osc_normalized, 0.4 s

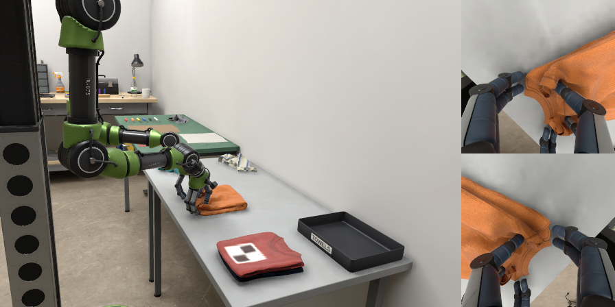R 438 -64 825, 6 5 -100, -86 -51 -8, 45, tips 0 -32 146, 12 31 146, -12 31 147. L 446 64 824, 5 -6 -100, 86 -51 7, 46, tips 0 32 146, 12 -31 147, -12 -31 147. Base. Camera 31 -1201 1372, 40 88 -27, 91 -40 5

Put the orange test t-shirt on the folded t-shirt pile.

[0.000, -0.002, -0.028, 0.000, 0.000, 0.000, 0.28, 0.000, 0.000, 0.000, 0.000, 0.000, 0.000, 0.000, 0.000, 0.000, -0.001, 0.003, -0.028, 0.000, 0.000, 0.000, 0.27, 0.000, 0.000, 0.000, 0.000, 0.000, 0.000, 0.000, 0.000, 0.000, 0.000, 0.000, 0.000]
